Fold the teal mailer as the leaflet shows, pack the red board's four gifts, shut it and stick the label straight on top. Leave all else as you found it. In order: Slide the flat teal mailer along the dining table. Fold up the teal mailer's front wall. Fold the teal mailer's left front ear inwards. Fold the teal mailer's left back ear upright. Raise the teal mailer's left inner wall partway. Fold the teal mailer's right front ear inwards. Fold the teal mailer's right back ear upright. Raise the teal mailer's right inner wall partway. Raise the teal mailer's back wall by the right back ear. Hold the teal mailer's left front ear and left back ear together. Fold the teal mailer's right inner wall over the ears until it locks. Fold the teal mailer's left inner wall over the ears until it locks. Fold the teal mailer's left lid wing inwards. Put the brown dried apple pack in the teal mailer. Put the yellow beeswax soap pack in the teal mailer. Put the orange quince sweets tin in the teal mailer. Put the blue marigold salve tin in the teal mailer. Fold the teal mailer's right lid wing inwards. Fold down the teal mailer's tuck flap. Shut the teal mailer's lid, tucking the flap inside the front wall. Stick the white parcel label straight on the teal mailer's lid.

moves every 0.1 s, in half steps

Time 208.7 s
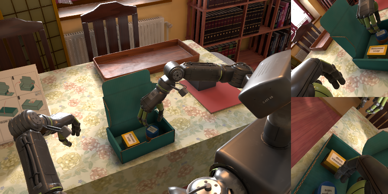C536 R500674451500600501409500459039t515519625i524573625m507574625r490541566l479539560e592642480 L431656409505599516472517406030t515475625i524430625m506431625r490460566l479461559e453644322

R577448531497518508500t500503500i500495500e588480521 L583528525498482501500
R598470539496522511500t500503500 L606534532498480501500
R602484541496524511500t500503499m500498499r500500499l500500499 L606536532497480500500e504502483
R598490545496526511500t501511498i499494499m500494498r500500497l501501498 L601536534497478500500e502502496
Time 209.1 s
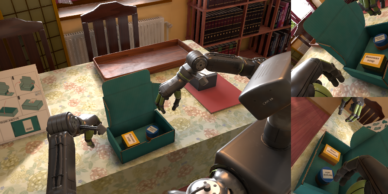C536 R519666459492600499404492473029t515525624i524569625m506569625r490541566l478539560e616641484 L450663416502599515485515402039t515480624i524426625m506426625r490460566l479461559e454646317

R589492547496526511500t500501500i500499500m500499500r500499500l501500500 L597536535497476500500e498506515
R565492544498528510500i500501500m500501501 L589528544495474504500
R539492538499532508500r500500501l500500501 L576518553491470508500
R519492534499536508500 L564514561488466511500
